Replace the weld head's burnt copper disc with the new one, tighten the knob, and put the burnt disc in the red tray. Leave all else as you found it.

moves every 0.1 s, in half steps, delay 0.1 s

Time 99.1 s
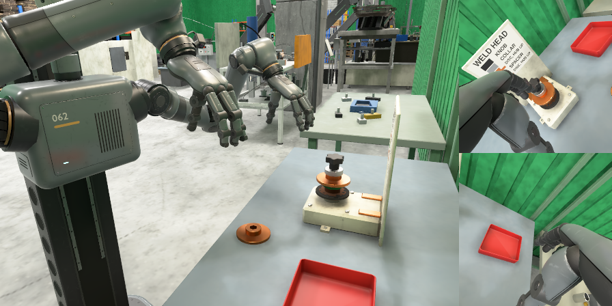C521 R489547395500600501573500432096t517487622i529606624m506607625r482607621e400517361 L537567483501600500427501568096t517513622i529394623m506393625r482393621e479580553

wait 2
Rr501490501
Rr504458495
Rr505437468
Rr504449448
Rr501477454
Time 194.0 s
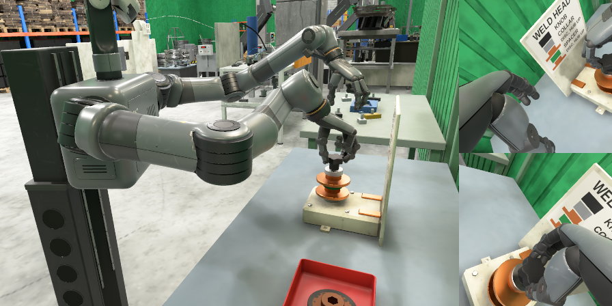C521 R566587457501600500599499515036t510519623i526572625m506572624r486543556e494551376 L587559508500600500429500570071t517497624i527410625m506410624r487460567e497553554

hold
hold
hold
R501500502500496500500t511523495i499489497m500490497
R500500500500488500500t502504500i500498500m500498500
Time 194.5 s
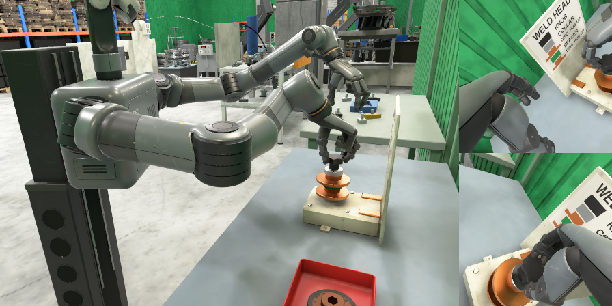C521 R566587457501600500598499520037t513519623i526573625m506572624r486543556e493551376 L587559508500600500429500570071t517497624i527410625m506410624r487460567e497553554

R500498500500486500500t499499500i500501500m500501500
R500498500498486501500t499499500i500501500m500501500
R500500500500490500500t499499500i500502500m500502500
Rt500498500i500502500m500503500
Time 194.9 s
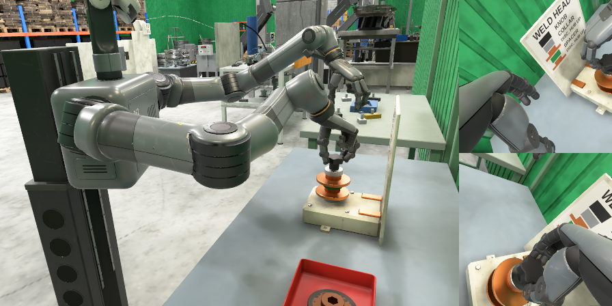C521 R566587457500600500595500530041t512517623i526575625m506574624r486543556e493551374 L587559508500600500429500570071t517497624i527410625m506410624r487460567e497553554

R500500500500500500500t501493500i501507500m500508500r500499503
R500496500t503489500i501511500m500514500r500498506
R500480500t503486500i501515500m500516500r500497507
R498458496t503485500i502516500m500517500r500499506
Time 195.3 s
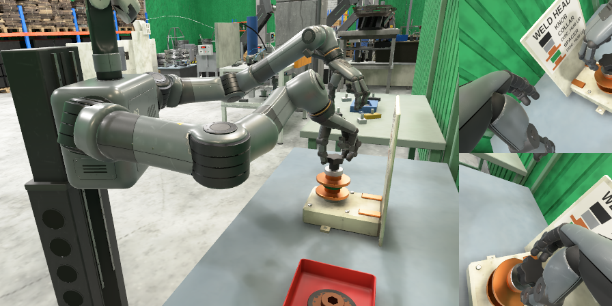C521 R566585457500600500595500530064t515506623i527586625m506588625r487540562e493550374 L587559508500600500428500570071t517497624i527410625m506410624r487460567e497553554

R491438482500494500500t502484500i502516500m500517500r500500504
R482428464500488500500t501485498i501512499m500514500r500501503e484464468 Le500500500
R472438440498480501500i501508498r500500502
R465456421498474501500t501496499
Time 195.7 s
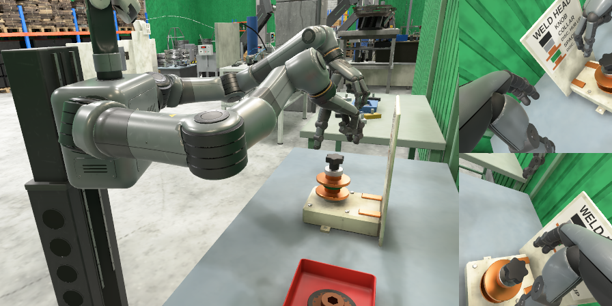C521 R562571450500600500592500538096t516488622i529602625m506606625r487540566e489544367 L587559508500600500428500570071t517497624i527410625m506410624r487460567e497553554

R464466413501472502500
R466470419501474502500
R472476438500478500500
R480482459500484500500
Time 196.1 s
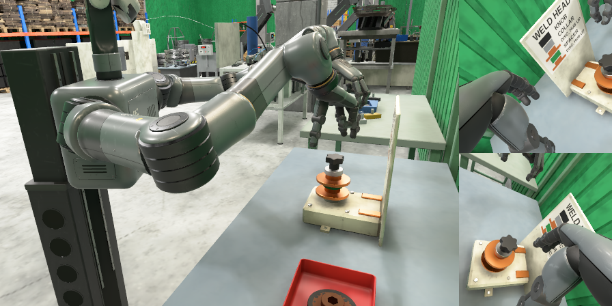C521 R555565433501600500583499555096t517487622i529602625m506607625r487540567e477542354 L587559508500600500429500570071t517497624i527410625m506410624r487460567e497553554

R491492478
hold
hold
hold
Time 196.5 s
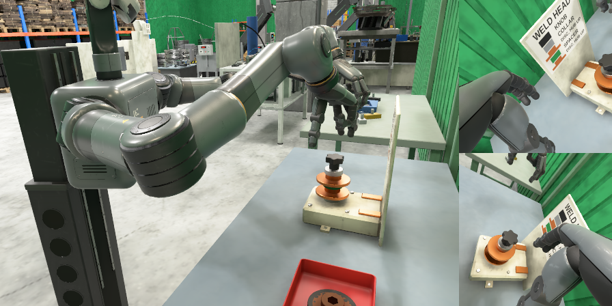C521 R554564430500600500581500558096t517487622i529602625m506607625r487540567e475542352 L587559508500600500429500570071t517497624i527410625m506410624r487460567e497553554

hold
hold
hold
hold
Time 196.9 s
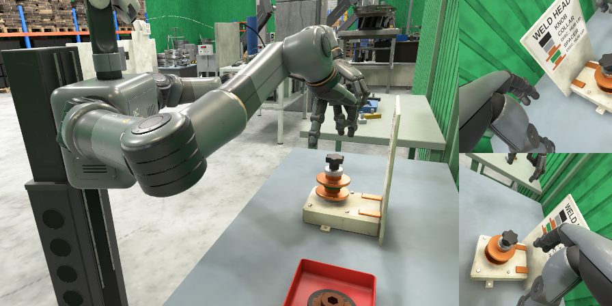C521 R553564430500600500581500558096t517487622i529602625m506607625r487540567e476542352 L587559508500600500429500570071t517497624i527410625m506410624r487460567e497553554

hold
hold
hold
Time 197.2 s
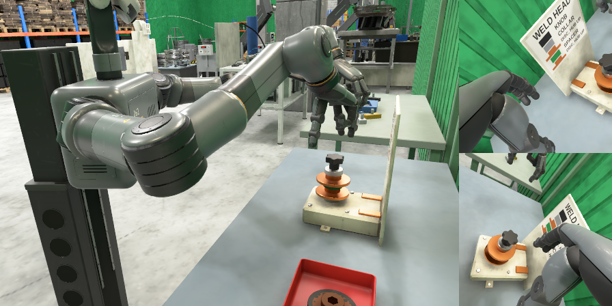C521 R554564430500600500581500558096t517487622i529602625m506607625r487540567e476542352 L587559508500600500429500570071t517497624i527410625m506410624r487460567e497553554

hold
hold
hold
hold
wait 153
done
